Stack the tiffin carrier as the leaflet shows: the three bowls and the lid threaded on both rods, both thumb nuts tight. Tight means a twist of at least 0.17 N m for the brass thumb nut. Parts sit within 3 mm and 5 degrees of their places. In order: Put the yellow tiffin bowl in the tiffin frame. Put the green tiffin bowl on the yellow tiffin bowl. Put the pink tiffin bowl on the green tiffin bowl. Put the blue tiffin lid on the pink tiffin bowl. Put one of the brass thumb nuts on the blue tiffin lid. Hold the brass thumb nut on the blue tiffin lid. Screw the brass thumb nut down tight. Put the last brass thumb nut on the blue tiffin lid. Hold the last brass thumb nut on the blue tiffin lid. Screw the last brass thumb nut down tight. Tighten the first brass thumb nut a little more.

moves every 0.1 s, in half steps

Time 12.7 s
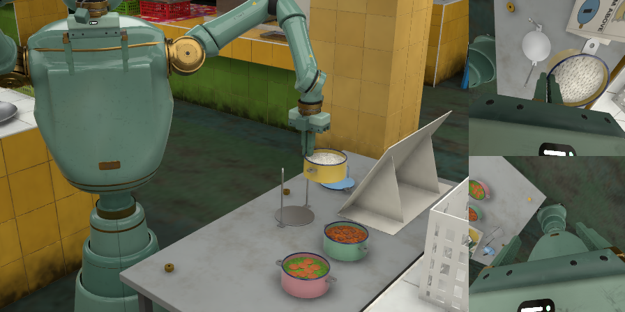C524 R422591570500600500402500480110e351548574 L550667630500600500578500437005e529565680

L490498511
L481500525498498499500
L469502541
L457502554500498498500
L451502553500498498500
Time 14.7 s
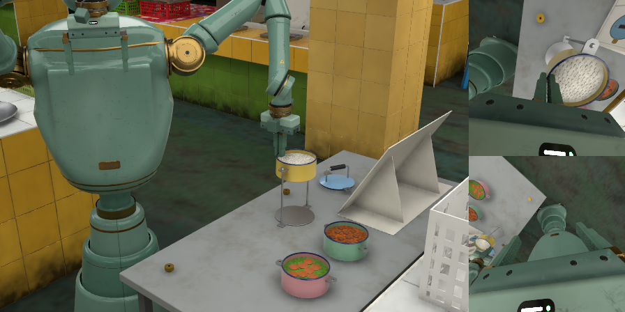C524 R422590571500600500402500480110e351548574 L531676649501600499580499439005e523559686

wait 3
L500496500
L500500500
L500512500
L500526500e516528498
L500544500e526544496
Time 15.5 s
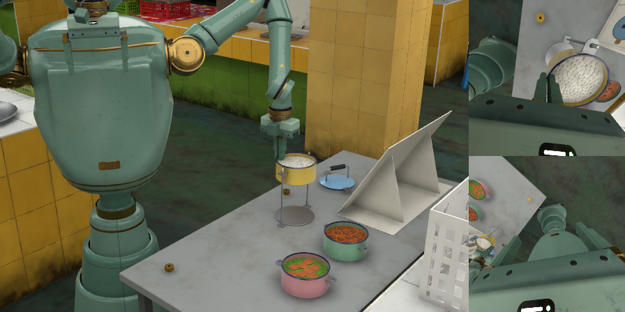C524 R422591570500600500402500480110e351548574 L531680649501600499580499439005e525562685

L500560500e533558492
L500568500e535564490
L498566500e529564491
L498566500
L500562500
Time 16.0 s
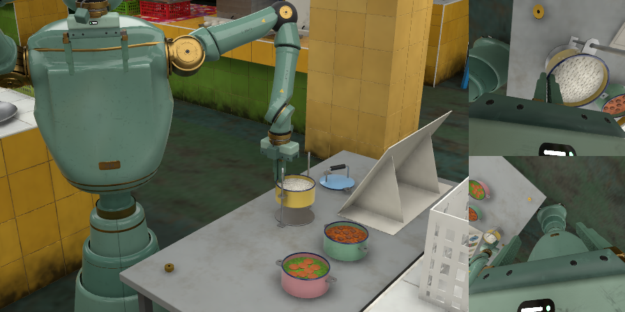C524 R422591570500600500402500480110e351548574 L531699649501600499580499440005e534580682

L500550500
L500536500
L500524500
L500514500499502496500
L500506500
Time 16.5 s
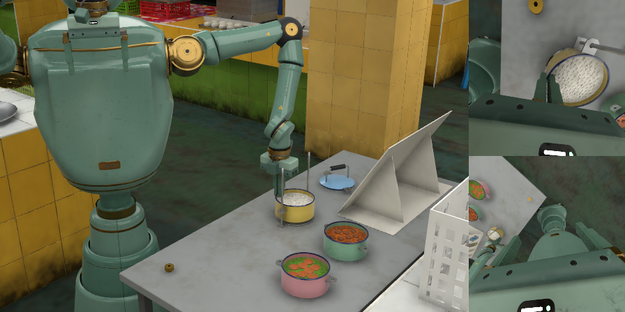C524 R422590570500600500402500480110e351548574 L531710649501600499579498439005e538589679

L500502500500500500517
hold
L500498500
hold
hold
hold
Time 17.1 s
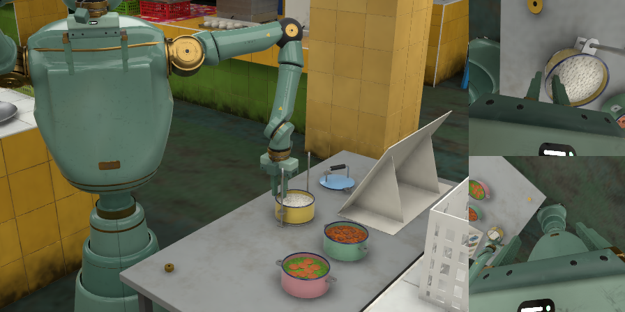C524 R422591570500600500402500480110e351548574 L531710649501600499579498439022e538590679

L500476498500498500500
L504452491500494500500
L512436472500484500500
L521430452500470500500
L529440433500460502500
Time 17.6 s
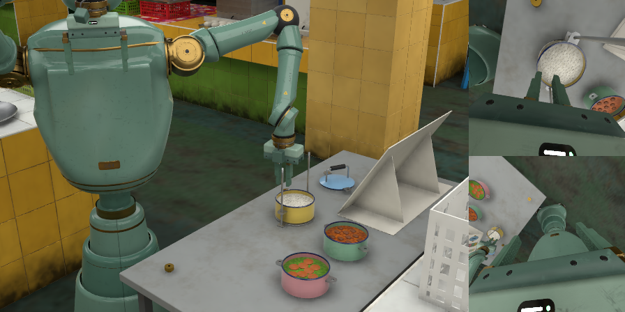C524 R422590571500600500402500480110e351548574 L535696641502600500589498454022e535581681

L535454422500454502500e504508493
L538464412500450500500e511528487
L540474410498450500500
L540486410498450500500
L540494410500450500500
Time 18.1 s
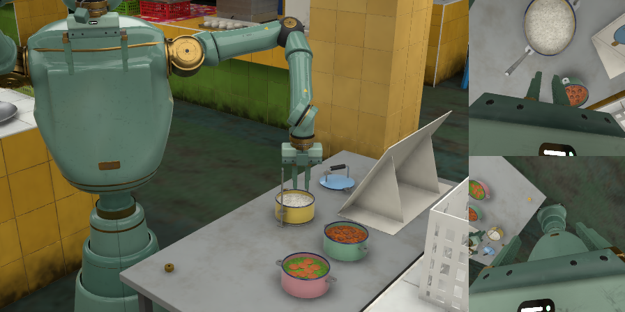C524 R422590571500600500402500480110e351548574 L546688617501600500600499500022e538588676

L539502408500452500500
L540506410500452500500
L540512410500452498500
L538522411500452498500
L536536417500456498500
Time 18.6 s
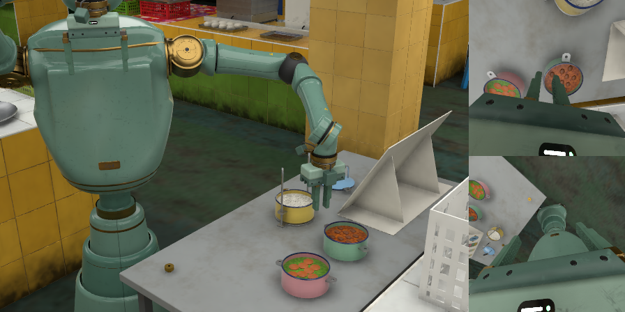C524 R422590570500600500402500480110e351548574 L557692592499600501589500545022e541611660

L532546428499462496500
L522552454499474496500
L510548481
L503528497499498496500
L502510501
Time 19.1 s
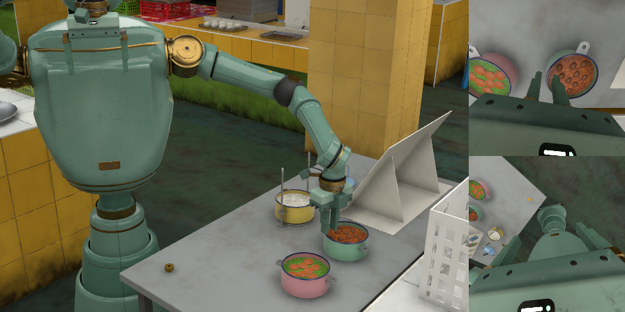C524 R422591570500600500402500480110e351548574 L561703583500600501581500559022e537625647

hold
hold
L502512500498504500500
L505526497498506500500
L504530499498506500500
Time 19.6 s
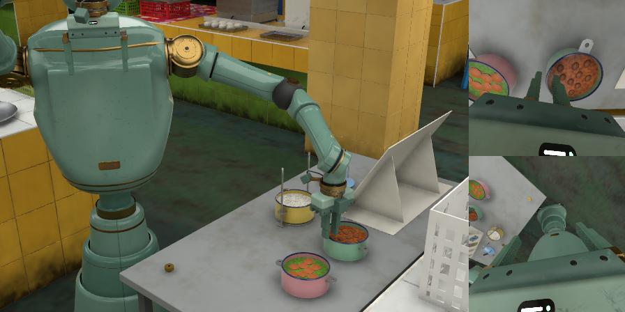C524 R422591571500600500402500480110e351548574 L562707583500600500583500556022e537626646

L502526500
L500522500
L500518500
L500512500
hold
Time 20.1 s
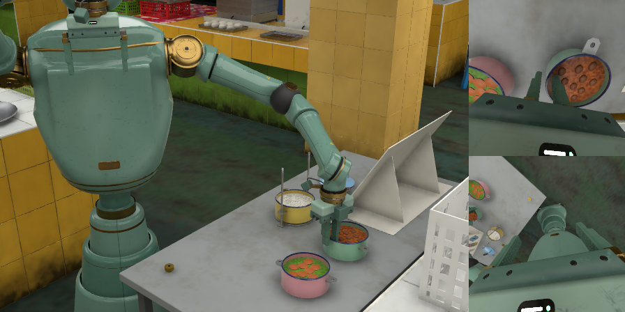C524 R422590571500600500402500480110e351548574 L562712583500600499583500556022e535629644

hold
L500504502500500500478
hold
hold
L498504500
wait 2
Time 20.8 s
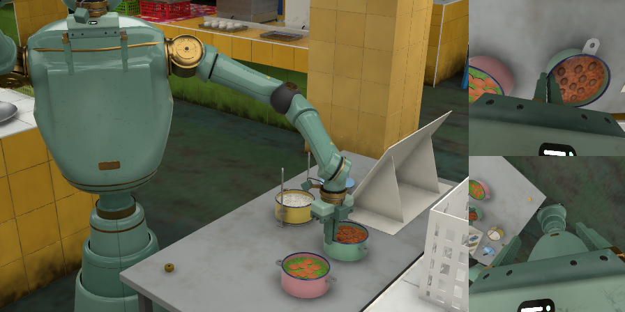C524 R422591571500600500402500480110e351548574 L562712583500600499583500556005e535629644

L499488502500502500500e505486505
L498468507500506500500
L496440519500514500500
L493422539500528498500
L487426559501542498500
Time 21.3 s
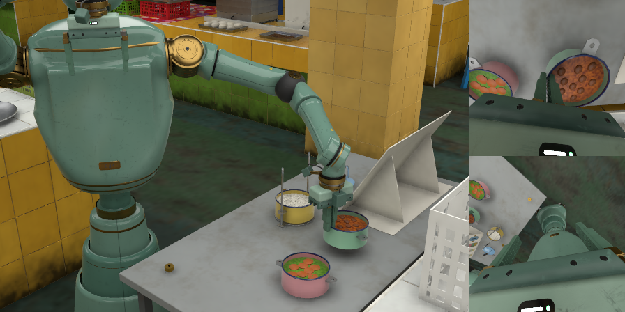C524 R422591570499600500402500480110e351548574 L561703586499600499587501548005e539620652

L484438570502550500500
L485440574502554501500
L486438578502556500500
L484440578501556498500
L483440576502556500500
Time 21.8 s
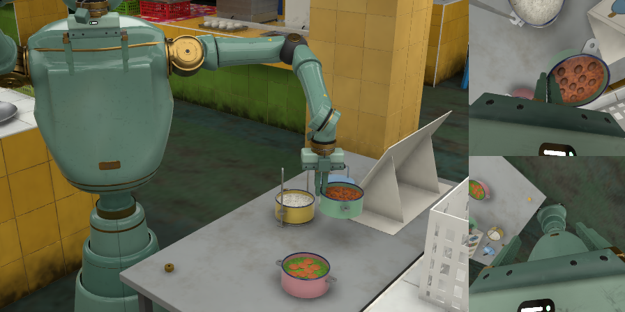C524 R422591570499600500402500480110e351548574 L557685607500600499600500495005e540596670

L483440574502556500500
L485440574501556498500e472424554
L484444572501552498500
L487450565500546500500
L489462550500536500500
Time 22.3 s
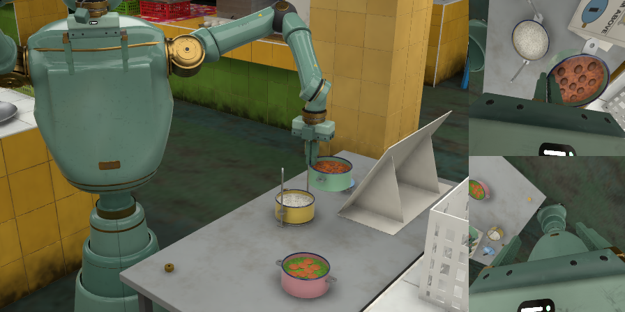C524 R422590571500600500402500480110e351548574 L552671626499600500585501447005e533577684

L493474532500522498500
L497484515500512498500
hold
hold
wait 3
L498494500
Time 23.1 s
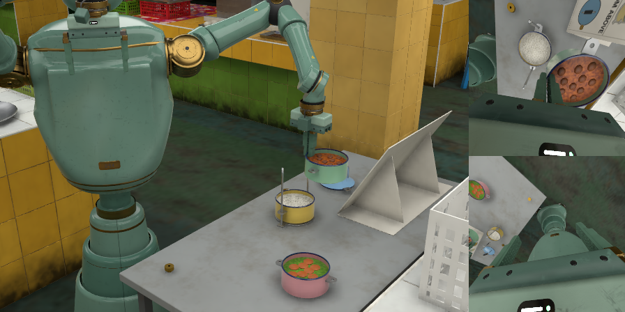C524 R422590570500600500402500480110e351548574 L551668631499600500578501438005e530573687

L498494500499500496500
hold
hold
L490498511
L479498524498500499500
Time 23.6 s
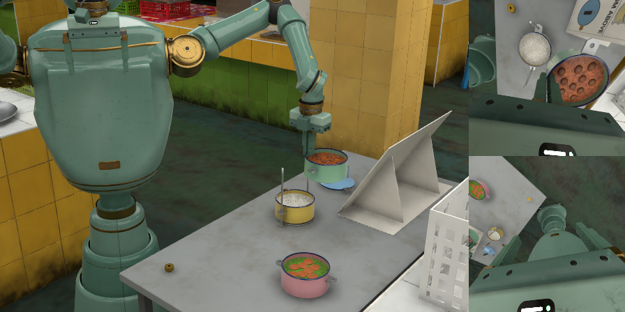C524 R422591570500600500402500480110e351548574 L550668631500600500578500438005e529573688

L466500539
L455502550498500499500
L449502552
L450502547
L458502537
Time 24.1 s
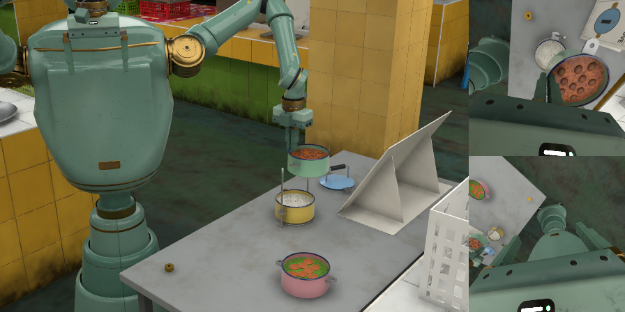C524 R422590571500600500402500480110e351548574 L538669644500600499578499438005e522565695

L471502524
L484500512
hold
hold
hold
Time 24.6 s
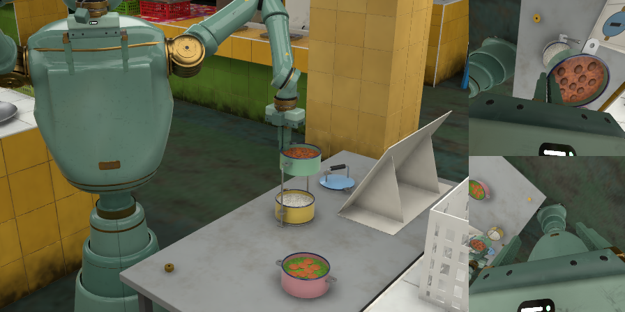C524 R422591570500600500402500480110e351548574 L534670647500600499578500438005e520564697

L486500512497498497500e490502511
L476506520e487500513
L482510512e495504505
L496510501500500498500e505510497
L503510495
